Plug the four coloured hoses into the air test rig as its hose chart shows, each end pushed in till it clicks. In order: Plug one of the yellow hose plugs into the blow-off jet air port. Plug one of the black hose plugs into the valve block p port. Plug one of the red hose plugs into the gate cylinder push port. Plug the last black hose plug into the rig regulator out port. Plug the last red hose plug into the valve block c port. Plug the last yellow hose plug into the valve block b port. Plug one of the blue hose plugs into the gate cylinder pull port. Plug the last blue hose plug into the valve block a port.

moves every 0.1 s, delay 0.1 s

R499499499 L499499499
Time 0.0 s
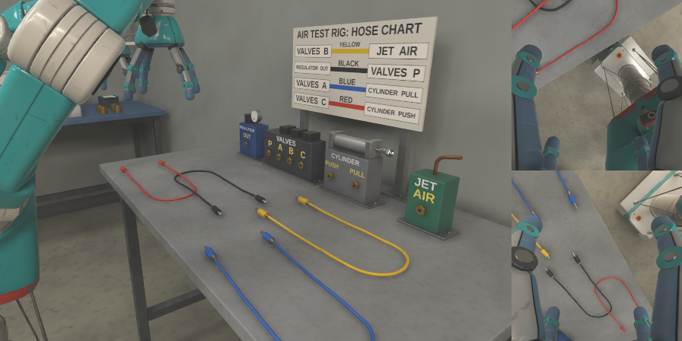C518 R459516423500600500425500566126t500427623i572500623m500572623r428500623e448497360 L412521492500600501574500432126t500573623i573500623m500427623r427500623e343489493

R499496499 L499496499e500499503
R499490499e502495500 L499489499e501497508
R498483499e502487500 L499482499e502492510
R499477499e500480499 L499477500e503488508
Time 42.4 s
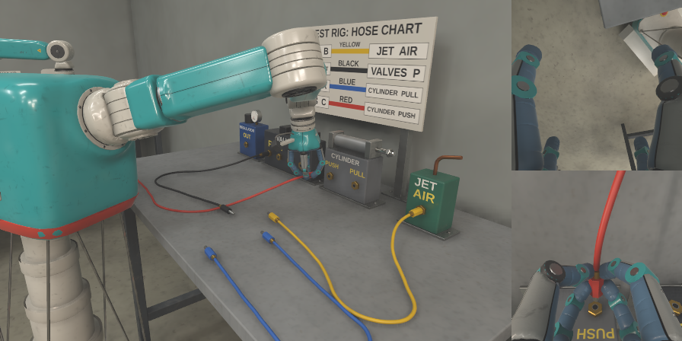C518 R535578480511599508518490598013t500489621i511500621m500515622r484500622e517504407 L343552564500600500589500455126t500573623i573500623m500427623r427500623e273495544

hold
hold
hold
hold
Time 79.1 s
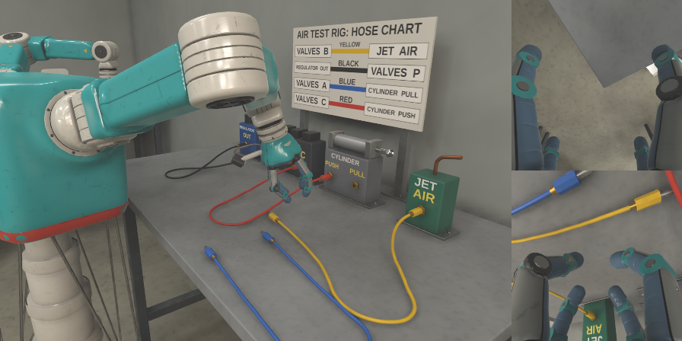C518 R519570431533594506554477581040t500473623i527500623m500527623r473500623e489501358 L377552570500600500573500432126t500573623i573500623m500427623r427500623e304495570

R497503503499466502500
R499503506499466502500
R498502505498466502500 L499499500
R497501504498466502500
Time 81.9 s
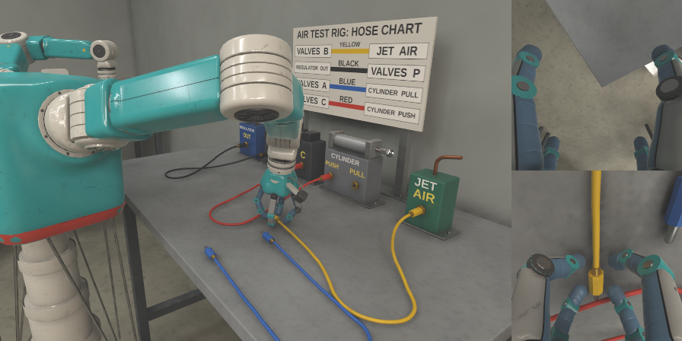C518 R510591445492598516405488530033t500477623i523500623m500523623r477500623e501507372 L377552569500600500573500432126t500573623i573500623m500427623r427500623e304495570

Rt500504500i496500501m500495500r505500500
Rt500504500m500495500r505500500
Rt500504500i496500501m500495500r505500500
Rt500504500i496500500m500495500r506500500
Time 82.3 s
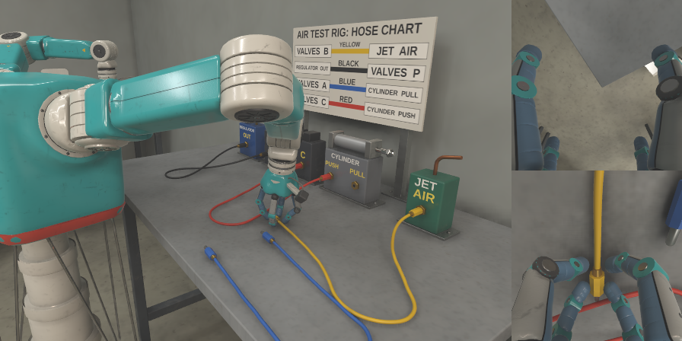C518 R511591445492598515405488529024t500481623i519500623m500519623r482500624e501507372 L377552569500600500573500432126t500573623i573500623m500427623r427500623e304495570

Rt500504500i496500500m500500499r501500499
Rt500504500i496500500m500500499r500500499
Rt500504500i496500500
Rt500504501i496500501
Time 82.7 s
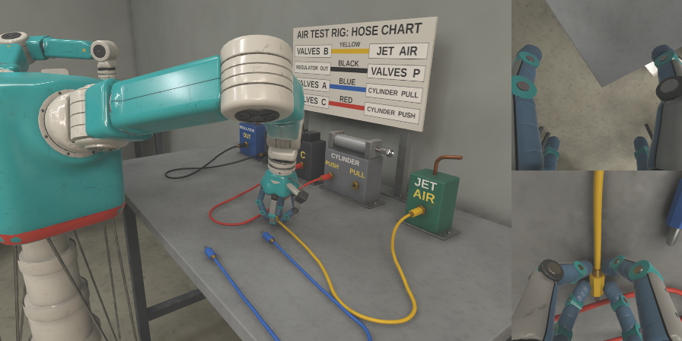C518 R510591445492598516405488529020t500486623i515500623m500519623r482500623e501507372 L377552569500600500573500432126t500573623i573500623m500427623r427500623e304495570

Rt500505497i492500496m500490496r511500495
R498499500500501500500t500519487i473500480m500471481r530500480
R498486500500502500500t500531474i459500460m500458462r543500461
R498468503500505500500t500533471i458500454m500457456r544500455
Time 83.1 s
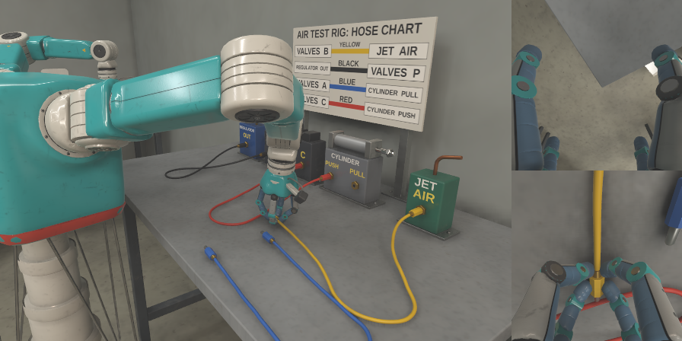C518 R510589445492599515406488531014t500489621i512500621m500516622r484500622e500507371 L377552569500600500573500432126t500573623i573500623m500427623r427500623e304496570

R497456514501514501500t500528478i462500465m500460465r540500464
R495456526501522501500t500523484i468500474m500465473r536500472
R494468539500526501500
R492482549500529501500i467500473e518497540
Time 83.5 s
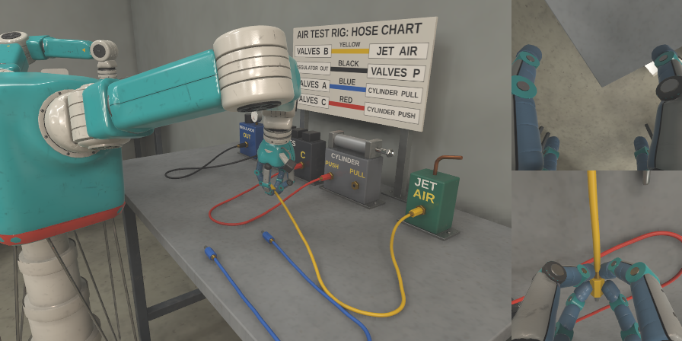C518 R509573455497598517418487556014t500489621i512500621m500516622r485500622e502504376 L377552569500600500573500432126t500573623i573500623m500427623r427500623e304495570

R492493552500530501500
R492497551500531501500
R493499550501532500500
R493499550501532500500
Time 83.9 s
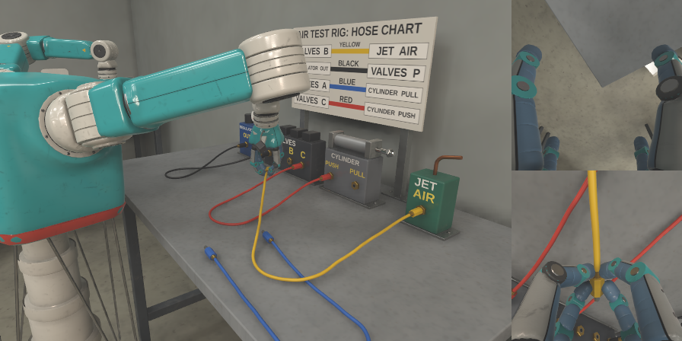C518 R506572478505598517451488586014t500489621i512500621m500516622r485500623e509504397 L377552569500600500573500432126t500573623i573500623m500427623r427500623e304495570

R492499550501531501500
R493499552501531500500e499500559
R497502553500530500500e494501561
R502506553500527500500e490505559
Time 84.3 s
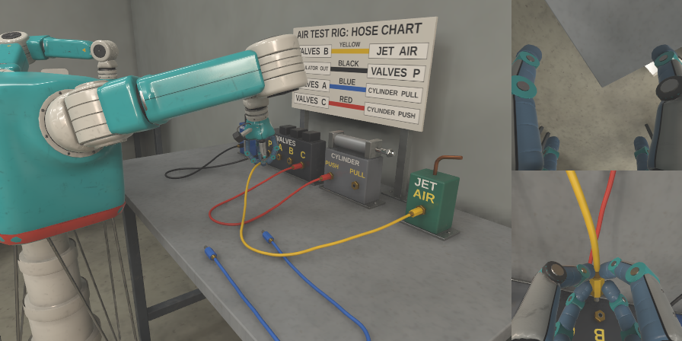C518 R504572500512598513494488599014t500489621i512500621m500516622r485500623e508505422 L377552569500600500573500432126t500573623i573500623m500427623r427500623e304495570

R510512546501522500500t500525481i466500470m500463470r537500469
R517515536501516500500t500527478i463500464m500460464r540500463
R518515523501509500500t500530474i460500459m500458458r542500457
R515511513t500531472i459500456m500457455r543500454
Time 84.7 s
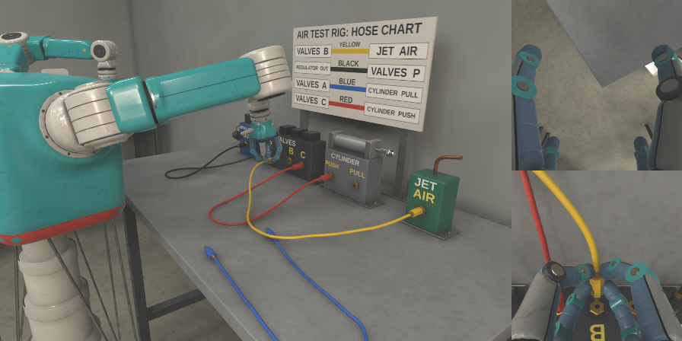C518 R510579516515598510519488597013t500490621i511500621m500516622r485500623e505511440 L377552569500600500573500432126t500573623i573500623m500427623r427500623e304496570

R508506505t500529475i461500460m500458459r542500458
R502501501t500525482i465500470m500462469r538500468
Rt500523483i468500473m500465472r536500471
R500498499
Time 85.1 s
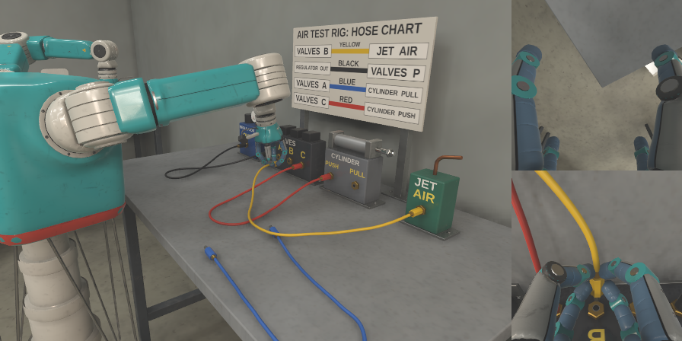C518 R512581518515598510519487597013t500489621i511500621m500516622r485500623e504513441 L377552569500600500573500432126t500573623i573500623m500427623r427500623e304496570

Rt500523483
R502499501500500499500
R505499503501501498500
R506499503501501498500
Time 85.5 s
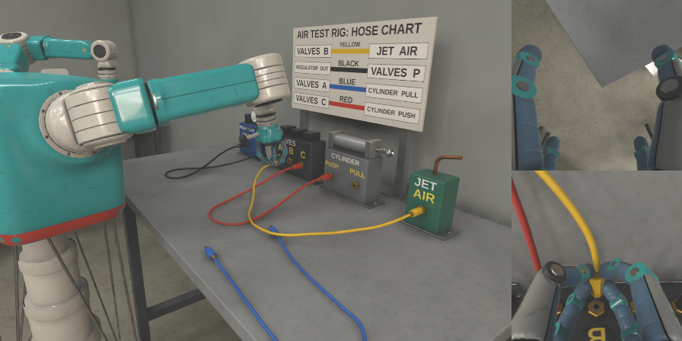C518 R513581519516598511519486597013t500489621i511500621m500516622r485500623e504513442 L377552569500600500573500432126t500573623i573500623m500427623r427500623e304496570

R505499503
R504499503501500499500
R504499503
R504498502
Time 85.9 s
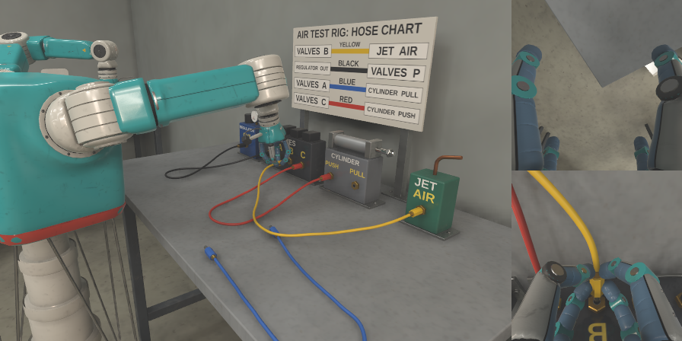C518 R515581520518598512519485597013t500489621i511500621m500516622r485500623e504513442 L377552569500600500573500432126t500573623i573500623m500427623r427500623e304496570

R505498503
R506498504
R508498505t500525481i466500470m500463469r537500468
R511498506t500527478i463500465m500460464r540500463
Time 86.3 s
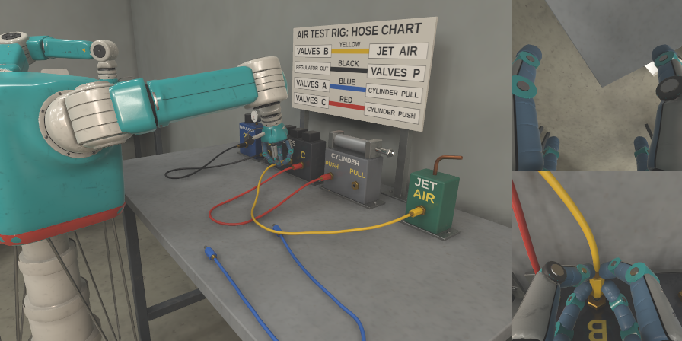C518 R518581522517598512519485597013t500489621i511500621m500516622r485500623e503514444 L377552569500600500573500432126t500573623i573500623m500427623r427500623e304496570

R512498507t500530474i461500459m500458458r542500457
R513498508t500531472i460500456m500457455r543500454
R515498509
R512498507t500530473
